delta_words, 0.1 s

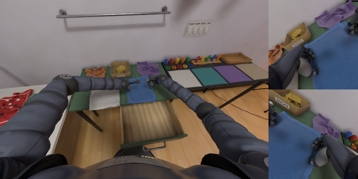R 142 638 548, -14 99 1, -15 -4 99, 42, tips 15 19 124, 21 75 125, 4 76 125, -13 76 122, -27 78 109. L -48 639 516, 14 99 6, 15 4 -99, 41, tips 15 -19 124, 21 -75 125, 4 -75 125, -12 -75 121, -28 -78 109. Base. Head 0 52. Camera 1458, 0 79 62, 100 0 0

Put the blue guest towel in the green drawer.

R down 6 tipnear 1 close 9t500504500i501497500m500495500r500496500l500495500 L down 5 tipaway 0 close 8t500497500i500504500m500503500r500505500l500505500 B500500500 E501500
